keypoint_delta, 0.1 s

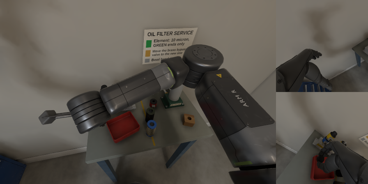R -129 394 241, 0 100 0, -18 0 98, 20, tips 15 29 124, 24 65 125, 6 65 125, -10 43 56, -22 42 51. L -447 120 243, 0 100 0, 21 0 -98, 96, tips 15 12 123, 21 -106 124, 4 -106 125, -13 -107 122, -28 -104 102. Base. Head -12 38. Camera 1307, 2 70 71, 100 -3 0

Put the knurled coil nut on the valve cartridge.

R519483519501500515498500484t500512497i499493498m500495498r500500500l500500500 L500500500 B500500500
